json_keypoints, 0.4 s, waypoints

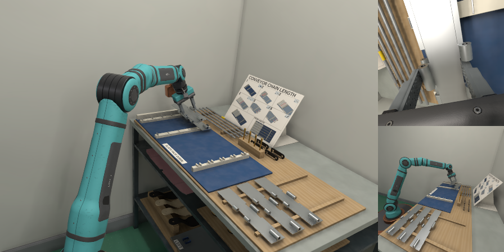R 503 767 112, 39 16 -91, -84 -34 -42, 59. Camera 266 -774 705, 14 90 -40, 99 -13 7
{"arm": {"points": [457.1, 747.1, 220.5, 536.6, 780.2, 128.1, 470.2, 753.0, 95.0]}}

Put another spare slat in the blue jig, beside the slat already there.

{"arm": {"points": [443.8, 766.1, 180.5, 520.1, 797.9, 86.9, 462.4, 774.3, 57.3]}}
